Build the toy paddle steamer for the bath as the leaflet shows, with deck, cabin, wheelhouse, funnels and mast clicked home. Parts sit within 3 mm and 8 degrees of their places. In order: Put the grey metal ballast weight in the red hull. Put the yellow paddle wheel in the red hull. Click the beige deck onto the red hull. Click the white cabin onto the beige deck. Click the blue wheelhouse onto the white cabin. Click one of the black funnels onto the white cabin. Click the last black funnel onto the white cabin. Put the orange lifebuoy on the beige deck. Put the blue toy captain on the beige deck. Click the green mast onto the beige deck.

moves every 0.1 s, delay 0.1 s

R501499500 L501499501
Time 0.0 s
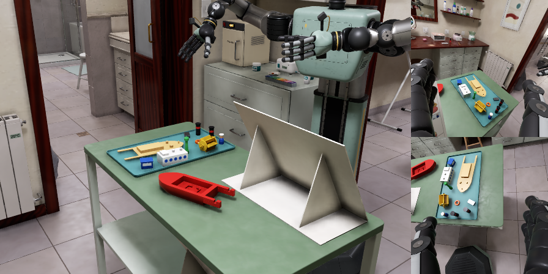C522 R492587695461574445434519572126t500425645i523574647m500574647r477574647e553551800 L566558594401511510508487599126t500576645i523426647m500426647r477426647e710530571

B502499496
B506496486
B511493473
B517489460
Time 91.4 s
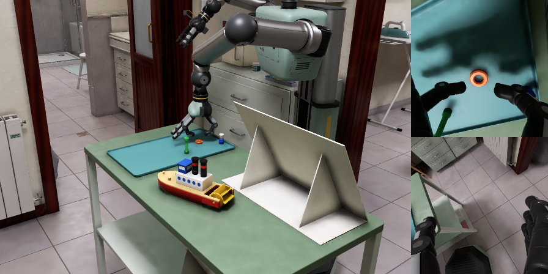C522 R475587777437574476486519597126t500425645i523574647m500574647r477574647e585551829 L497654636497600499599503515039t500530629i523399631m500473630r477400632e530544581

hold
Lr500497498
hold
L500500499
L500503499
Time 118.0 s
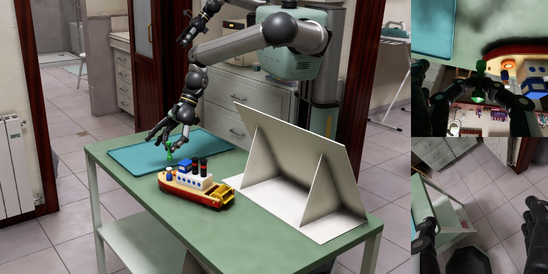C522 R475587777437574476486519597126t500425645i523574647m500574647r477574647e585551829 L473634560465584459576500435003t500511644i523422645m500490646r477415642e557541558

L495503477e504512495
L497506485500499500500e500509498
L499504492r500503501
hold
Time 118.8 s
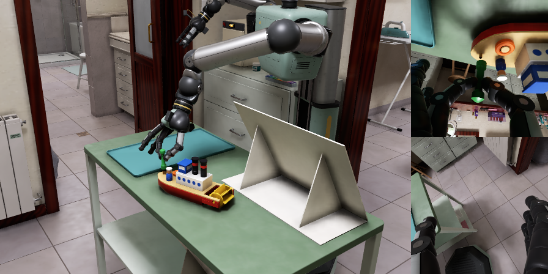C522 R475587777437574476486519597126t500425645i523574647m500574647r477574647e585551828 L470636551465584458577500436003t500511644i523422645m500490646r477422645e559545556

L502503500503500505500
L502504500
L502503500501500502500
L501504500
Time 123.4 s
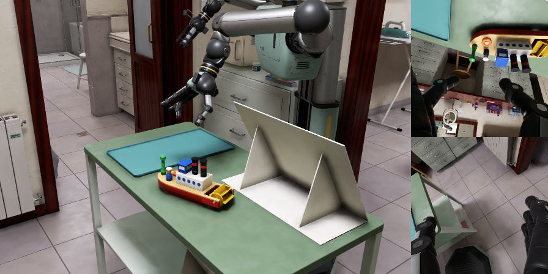C522 R475587777437574476486519597126t500425645i523574647m500574647r477574647e585550829 L489609563461583460577506436060t500539645i523402633m500462646r477400632e576532552

Lr500497497
Lr500499499
hold
hold
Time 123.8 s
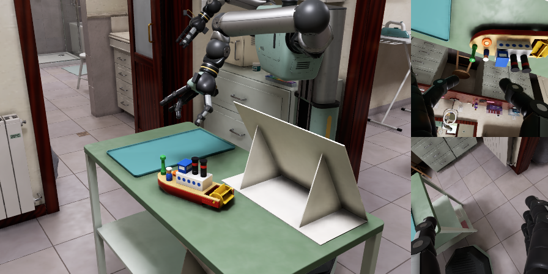C522 R475587777437574476486519597126t500425645i523574647m500574647r477574647e585550829 L489609563461583460577506436060t500539645i523402633m500462646r477397629e576532552

hold
hold
hold
hold
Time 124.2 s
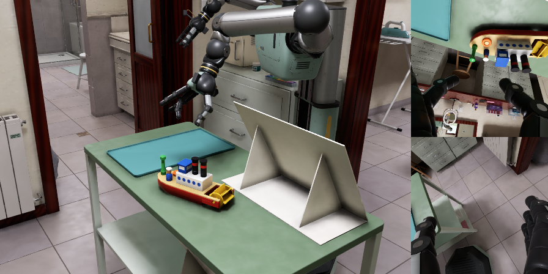C522 R475587777437574476486519597126t500425645i523574647m500574647r477574647e585550829 L489609563461583460577506436060t500539645i523402633m500462646r477397629e576532552

hold
hold
hold
hold
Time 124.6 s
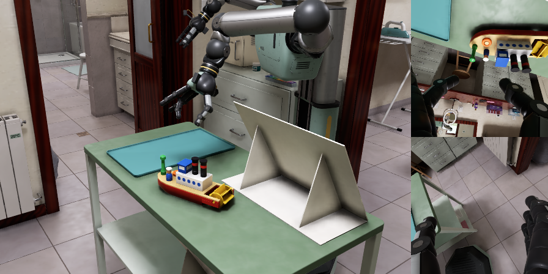C522 R475587777437574476486519597126t500425645i523574647m500574647r477574647e585550829 L489609563461583460577506436060t500539645i523402633m500462646r477397629e576532552

done
